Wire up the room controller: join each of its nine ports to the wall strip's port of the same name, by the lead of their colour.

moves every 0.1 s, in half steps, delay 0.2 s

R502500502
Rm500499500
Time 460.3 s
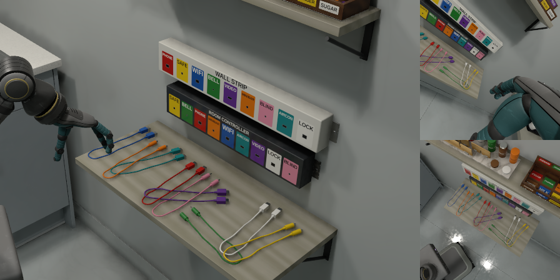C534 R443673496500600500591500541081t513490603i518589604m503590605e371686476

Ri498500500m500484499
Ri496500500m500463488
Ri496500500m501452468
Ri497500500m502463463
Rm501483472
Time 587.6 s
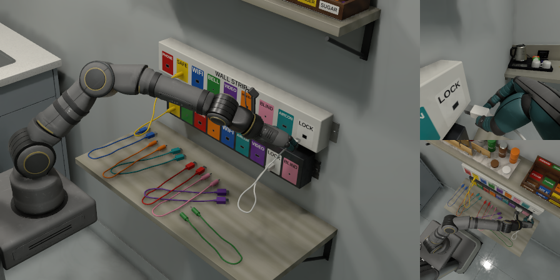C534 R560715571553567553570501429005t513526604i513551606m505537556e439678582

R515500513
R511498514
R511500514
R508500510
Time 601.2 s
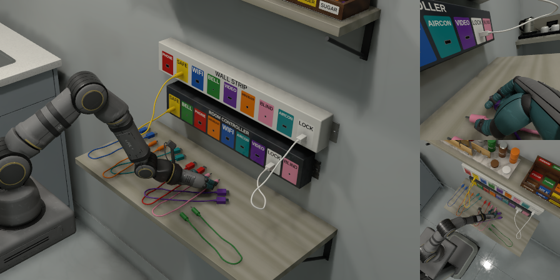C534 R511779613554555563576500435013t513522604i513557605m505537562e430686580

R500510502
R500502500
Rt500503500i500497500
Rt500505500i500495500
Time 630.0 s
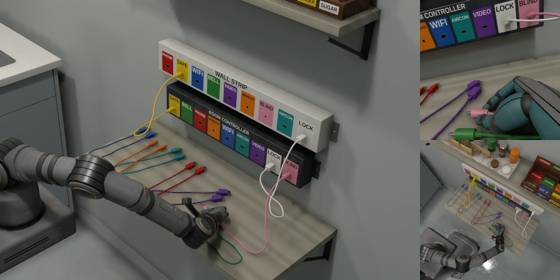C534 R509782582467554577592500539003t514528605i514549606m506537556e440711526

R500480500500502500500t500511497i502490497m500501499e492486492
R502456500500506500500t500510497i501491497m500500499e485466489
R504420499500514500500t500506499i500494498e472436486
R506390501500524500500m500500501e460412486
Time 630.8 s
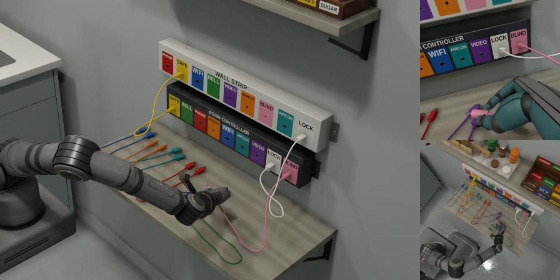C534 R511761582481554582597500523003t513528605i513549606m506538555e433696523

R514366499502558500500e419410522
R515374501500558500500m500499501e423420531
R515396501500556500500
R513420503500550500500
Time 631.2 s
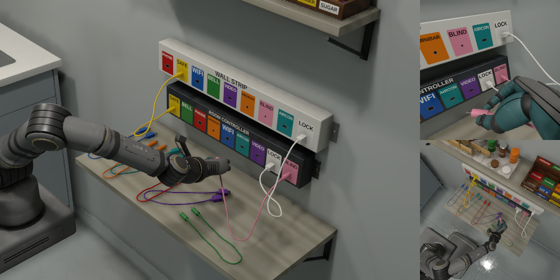C534 R515736581509554584599499490003t513528605i513549606m506538555e420678525

R511440504500544502500
R512454506500538502500
R514464507500532500500
R516468507502528500500
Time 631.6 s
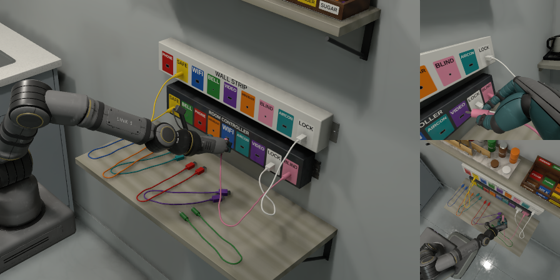C534 R518723581533554577592500461003t513528605i513549606m506537556e410668532

R515470505502526500500
R515474505502526500500
R516476507500526500500
R524482517500522500500i501493498
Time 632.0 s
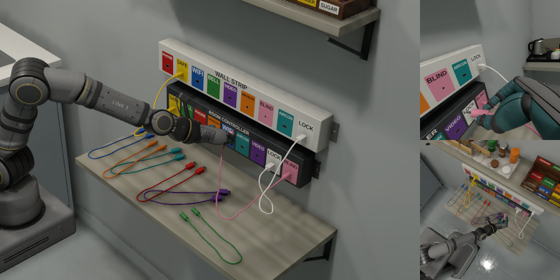C534 R520718582546554571584500446003t513528605i513549606m506537556e406663547

R532486526502520500500t501508498i502492498
R540494532500518500500t501507498i501493498m500500499
R543494536500518498500t501506498i501494498
R544496539500514498500t501507498i501493498
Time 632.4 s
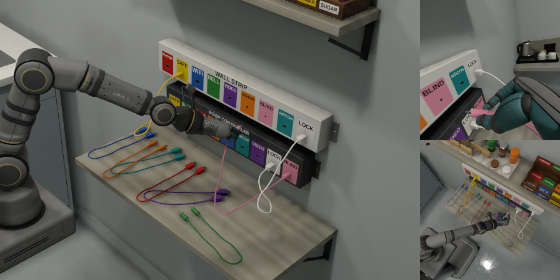C534 R525715585555554564576501435002t513528605i514549606m506537556e406662560

R544500543500510498500i501493498
R534504533t500506498i500494498m500500501
R521504520
Ri501494498
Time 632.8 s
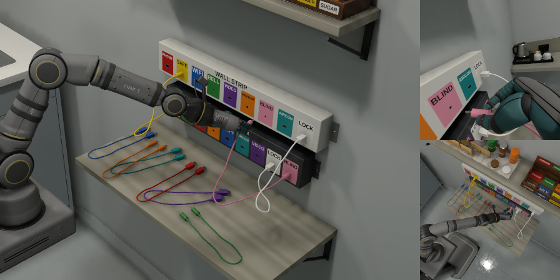C534 R533715592560553560571500429003t514528605i514549606m506537555e410667573

hold
hold
hold
hold
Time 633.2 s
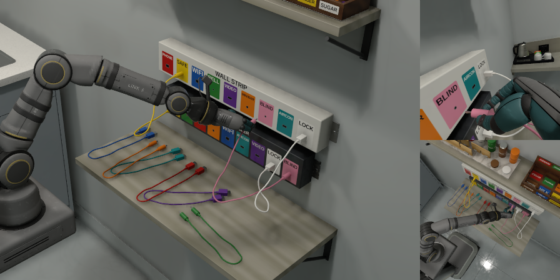C534 R534715594560553559570500429003t514528605i513549606m506537556e412669576

hold
R500502498
hold
hold
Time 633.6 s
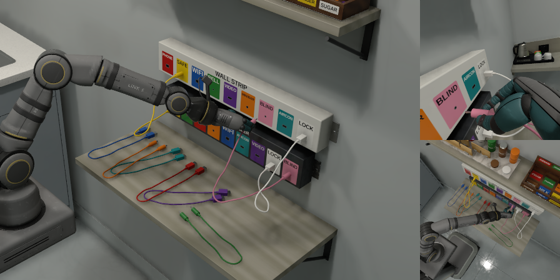C534 R534715594560553559570500429003t514528605i513549606m506537556e412669576

hold
R510500506497506503500
R520498514495510505500
R525496521493514506500
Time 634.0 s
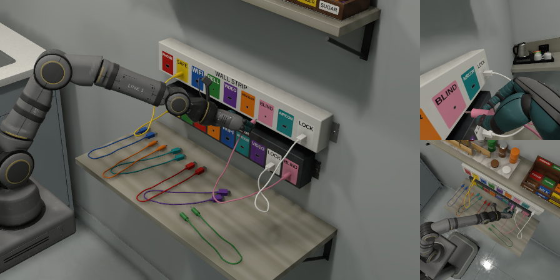C534 R534715593560553559570500429003t514528605i513549606m506537556e412669576

R523496521493514506500
R518496518495510505500
R514498515497506503500
R515498513
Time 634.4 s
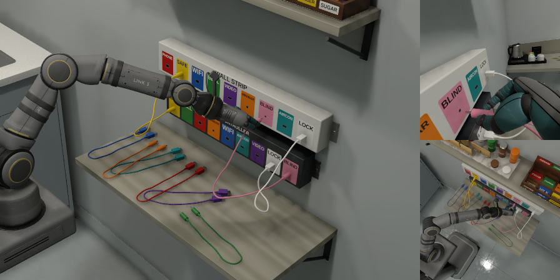C534 R538715597563558552564500423003t514528605i513549606m506537556e414674584

R515500513
hold
R505500505
Rt502507499i501493498
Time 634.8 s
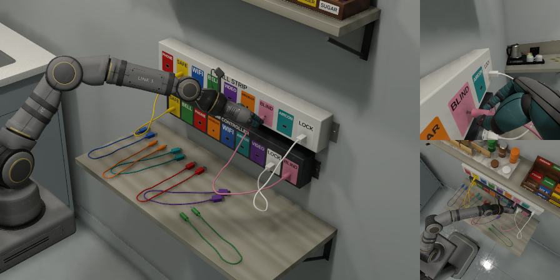C534 R541715599563559551563499422003t513528604i513549606m506537556e416677587

Rt502508498i501492497
Rt502509498i501491497m500501499
R503500503t503512497i502488496m500501498
R506500507t503518494i503483493
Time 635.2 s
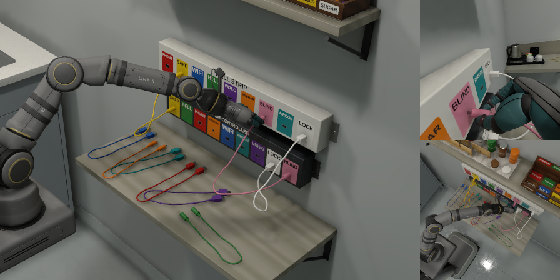C534 R541715599563559551563499422002t513528605i513549606m506537556e417678587

R508500510502500500500t504521492i504479491
R509500514m500500499
R511500514i504479491
R512500516502502502500m500500499
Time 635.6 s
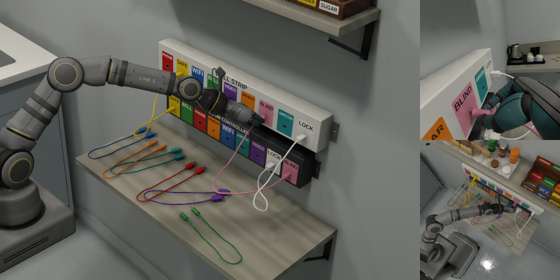C534 R541715600563559551563500422002t513529605i513549606m506538554e417678587

R512502518
R512502516
hold
hold
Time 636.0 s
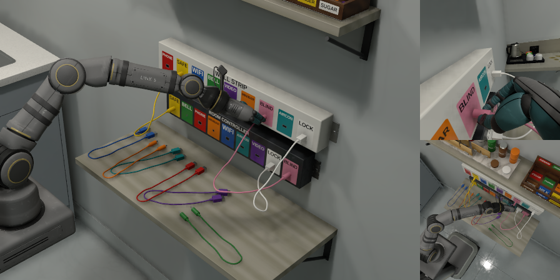C534 R542715601563559551562501421001t512530604i513549606m506538553e418680588

hold
R503502503t503510497i502489496
R498500498500500500500t500501500i500499500
R497500497t500499500i500501500
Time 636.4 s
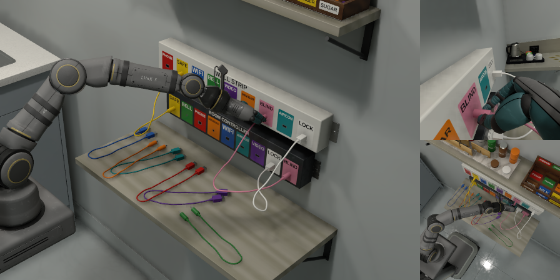C534 R542714601563559551562501421001t512530604i513549606m506538553e418680588

Rt500498500i500501500
Rt500498500i500502500
Rt500498500
Rt500492500i499509499m500499503
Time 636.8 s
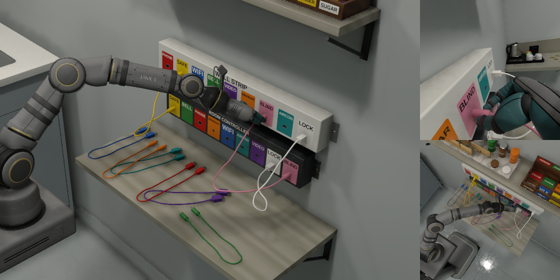C534 R542715601563559550562501421005t512527605i513551606m506538553e418679588

R500496498t501493500i500507499
R492482490m500499506
R477468479
R448466458500504500500m499500505
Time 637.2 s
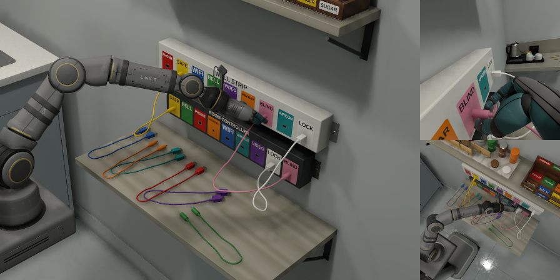C534 R542714601563559550562501421014t512521605i513558605m506537556e417679588

R420482444500506500500m499500504
R402528448500512500500m500500502
R397576461500518500500i500499500m500500501
R404612482500522500500
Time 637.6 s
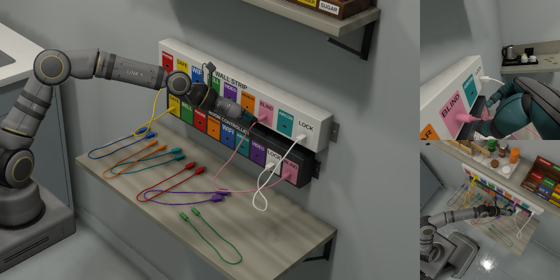C534 R532710593565558549560501420016t513520605i513559605m505536561e410673585

R411628497500524500500t500499500i500501500m500500501
R417632504500526498500
R420634508500526498500
R422634507498526498500
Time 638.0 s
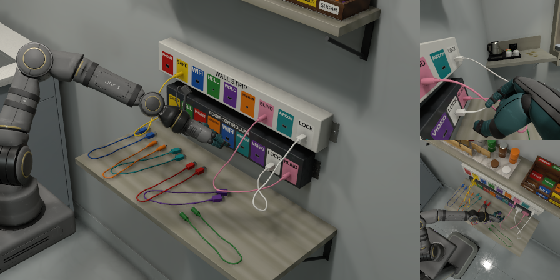C534 R515729590570558541549501413016t513519605i513559605m505536562e396675597

R426636506498524498500
R440636507498522498500
R459628509500520500500
R488606511500514500500
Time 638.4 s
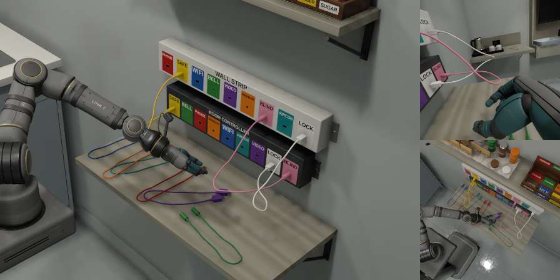C534 R502753591577557529536500407017t513519605i513560605m505536563e385696614

R508578508
R513546505500504502500
hold
hold
